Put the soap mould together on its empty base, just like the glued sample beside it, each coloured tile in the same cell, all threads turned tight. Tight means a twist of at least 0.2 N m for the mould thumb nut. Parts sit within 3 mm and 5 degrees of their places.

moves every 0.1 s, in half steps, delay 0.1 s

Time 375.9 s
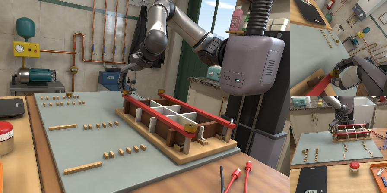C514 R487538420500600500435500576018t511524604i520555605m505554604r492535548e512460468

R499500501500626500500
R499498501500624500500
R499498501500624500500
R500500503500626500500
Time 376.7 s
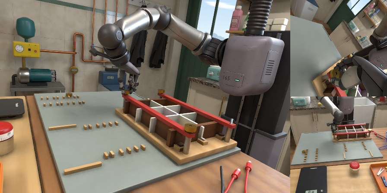C514 R486538419500600501574500567018t511525604i520555605m505554604r492536547e508471459

R501500504497626500500t507523491i498489496r500501500e484522590
R501500504497626500500e485534612
R503500506499628499500e493540627
R501498504500628500500
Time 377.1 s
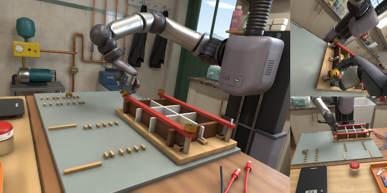C514 R486538419499600501600501496018t511524604i520555605m505554604r492536547e505474473

R503498503500628500500
R503498503499626501500
R504498504497626500500t508522491
R504498502496618501500e539484583
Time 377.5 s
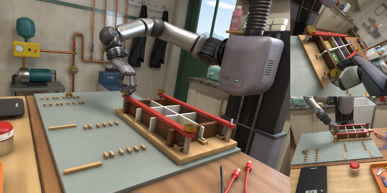C514 R486538419499600502568502427018t511525603i519556605m505554604r492537547e508475493

R506498500494582500500
R506498500496542498500
hold
hold
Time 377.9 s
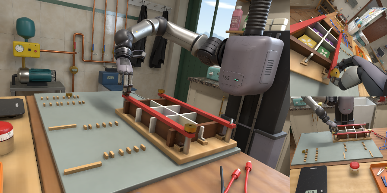C514 R486538420500600500520500402018t512525603i519557605m505555604r492537547e513473503

R507498499
Rt505516494i499490497m500494498
R507498499499496501500t502506498i500497499m500498499
R506498500500490503500t500499500i500501500m500501500
R506498500500476500500t500498500i500502500m500502500
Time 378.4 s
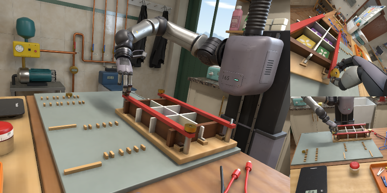C514 R486538420501600500519500402019t512524603i520557605m505554604r492537547e513473504

R506498500500458500500t501498500i500503500m500503500
R503500500500426500500t501498500m500502500
R500500500499398501500i500501500m500501500
R500498497499380499500i500499500
